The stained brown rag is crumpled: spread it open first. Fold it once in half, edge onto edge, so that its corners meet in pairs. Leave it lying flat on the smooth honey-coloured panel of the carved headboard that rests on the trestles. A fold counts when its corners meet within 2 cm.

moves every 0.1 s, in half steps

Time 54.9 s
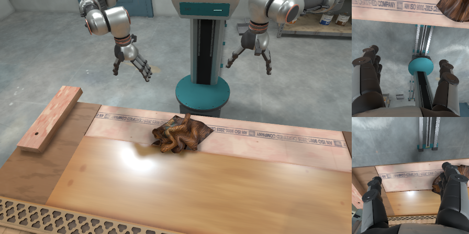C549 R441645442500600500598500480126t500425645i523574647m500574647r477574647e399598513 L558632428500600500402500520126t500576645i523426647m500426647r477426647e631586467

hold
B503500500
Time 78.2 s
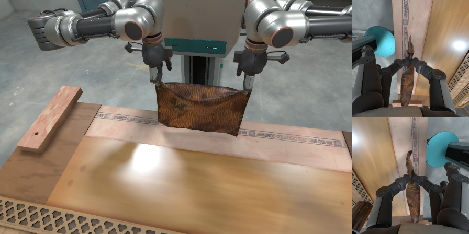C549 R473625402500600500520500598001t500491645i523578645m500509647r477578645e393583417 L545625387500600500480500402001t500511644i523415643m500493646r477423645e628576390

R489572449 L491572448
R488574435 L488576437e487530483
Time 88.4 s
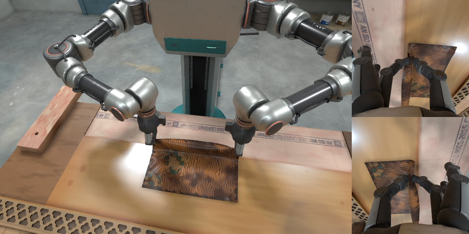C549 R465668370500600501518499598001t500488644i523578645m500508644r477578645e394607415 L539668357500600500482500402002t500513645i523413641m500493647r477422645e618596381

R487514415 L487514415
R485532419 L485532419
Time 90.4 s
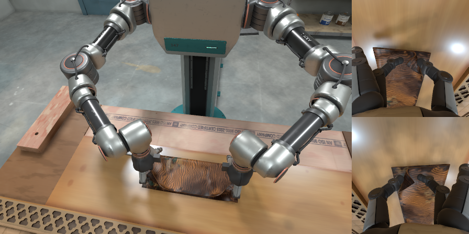C549 R460683346500600500518500598030t500475645i523600631m500524647r477600631e407614408 L535683332500600500482500402031t500525645i523402633m500476647r477399630e603606375

Li500496496
Rr500503497 Lt500499500i500497497m500501500
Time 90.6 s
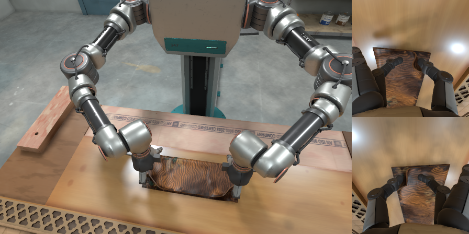C549 R460683346500600500518500598031t500475645i523603629m500524647r477600632e407614408 L535683332500600500482500402031t500525645i523400631m500476647r477398629e603606375

Rr500503497
Rr500503498
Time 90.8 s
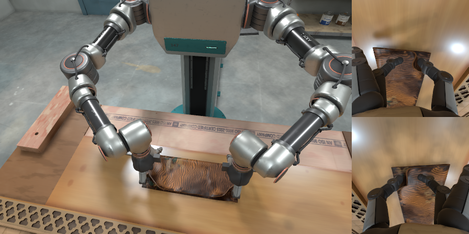C549 R460683346500600500518500598031t500475645i523603629m500523647r477599632e407614408 L535683332500600500482500402030t500525645i523401632m500477647r477398629e603606375

Li500497498
Rr500504497
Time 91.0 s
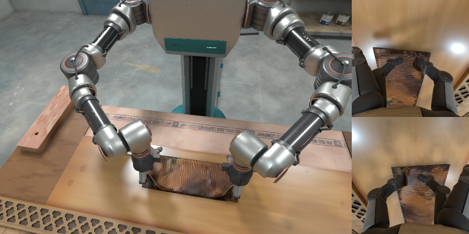C549 R460683346500600500518500598031t500475645i523603629m500523647r477601631e407614408 L535683332500600500482500402030t500524645i523400631m500477647r477398629e603606375

R500500498r500502498 L500500498i500496497
R497500490 L497498490i500498498
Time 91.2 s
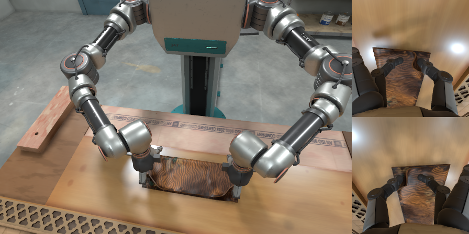C549 R460683345500600500518500598031t500475645i523603629m500523647r477602630e407614408 L535683332500600500482500402030t500524645i523398629m500477647r477398629e603606375

R497498480 L497498480
R492492470r500502498 L496492470
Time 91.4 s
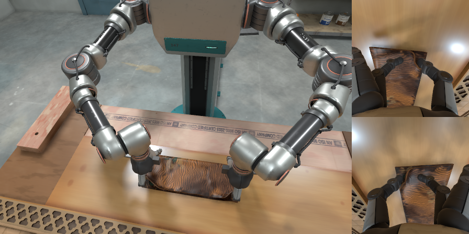C549 R460683343500600500518500598031t500475645i523603629m500523647r477600631e408614408 L535683329500600500482500402030t500524645i523399631m500477647r477398629e602606375

R490484465r500503497 L498484462i500498498
R482468471 L506468468i500497497
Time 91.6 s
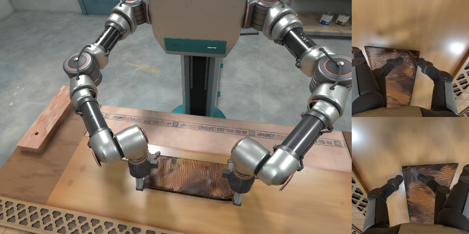C549 R458681339500600500518500598031t500475645i523603629m500523647r477600631e410613406 L534681325500600500482500402030t500524645i523400631m500477647r477398629e599605374

R475452483 L519452477
R473440510 L530442498
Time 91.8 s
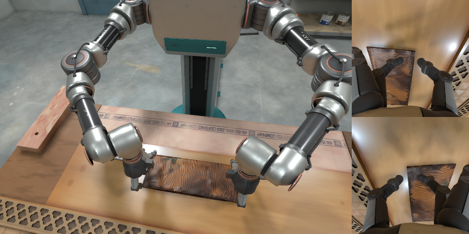C549 R455675338501600500518500598031t500475645i523603629m500523647r477600631e410611406 L537675323500600500482500402030t500524645i523400631m500477647r477398629e600603374

R472438534 L539438522
R471442558 L545442545
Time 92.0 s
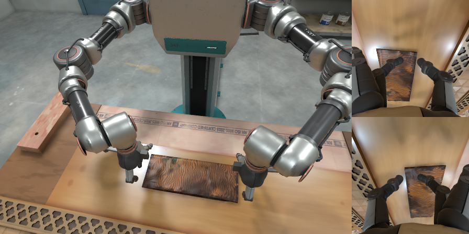C549 R452668342500600499518501598031t500475645i523603629m500523647r477600631e404607409 L542668326500600499482499402030t500524645i523400631m500477647r477398629e605600376

R472448576 L550448563e574462532
R475454582e432470542 L552452569
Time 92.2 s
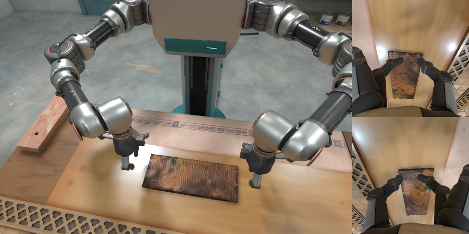C549 R449663351500600499518501598031t500475645i523603629m500523647r477600631e396605413 L547663333500600499482499402030t500524645i523400631m500477647r477398629e614596379

R477456580 L550456567
R482464563 L539466552
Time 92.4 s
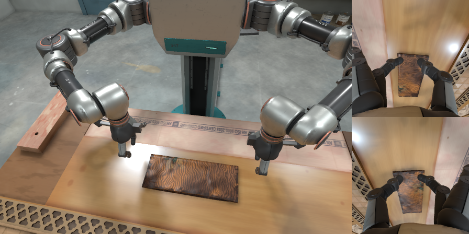C549 R447658359500600499518501598031t500475645i523603629m500523647r477600631e389601418 L553658340500600499482499402030t500524645i523400631m500477647r477398629e622593383

R489478543 L526478535
R493490520 L513490517
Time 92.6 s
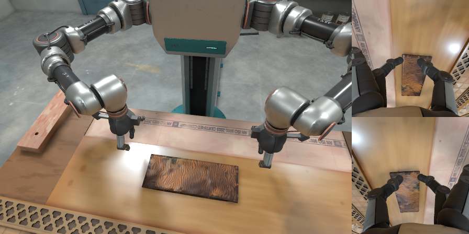C549 R446656363500600499518501598031t500475645i523603629m500523647r477600631e386600421 L555656343500600499482499402030t500524645i523400631m500477647r477398629e626592386

hold
hold
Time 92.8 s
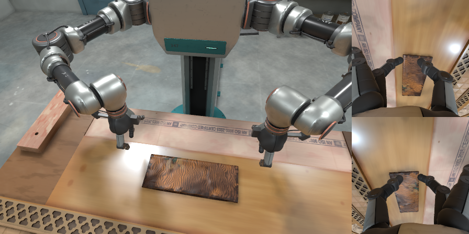C549 R446656363500600499518500598031t500475645i523603629m500523647r477600631e385600421 L555656344500600499482499402030t500524645i523400631m500477647r477398629e626591386

hold
hold
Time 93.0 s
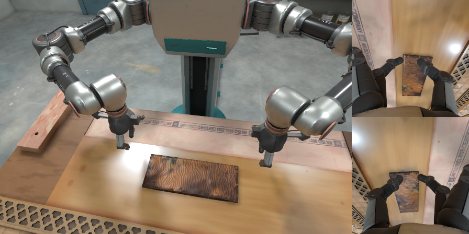C549 R446656363500600500518500598031t500475645i523603629m500523647r477600631e386600421 L555656344500600500482500402030t500524645i523400631m500477647r477398629e626591386

hold
hold
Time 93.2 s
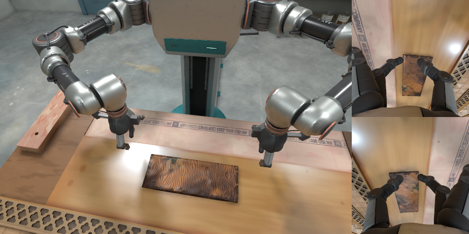C549 R446656363500600500518500598031t500475645i523603629m500523647r477600631e386600421 L555656344500600500482500402030t500524645i523400631m500477647r477398629e626591386

hold
hold
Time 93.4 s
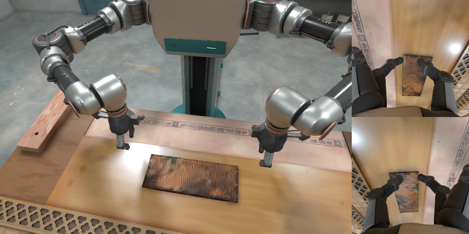C549 R446656363500600500518500598031t500475645i523603629m500523647r477600631e386600421 L555656344500600500482500402030t500524645i523400631m500477647r477398629e626591386

hold
hold
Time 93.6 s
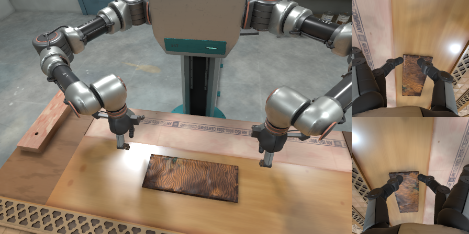C549 R446656363500600500518500598031t500475645i523603629m500523647r477600631e386600421 L555656344500600500482500402030t500524645i523400631m500477647r477398629e626591386

done
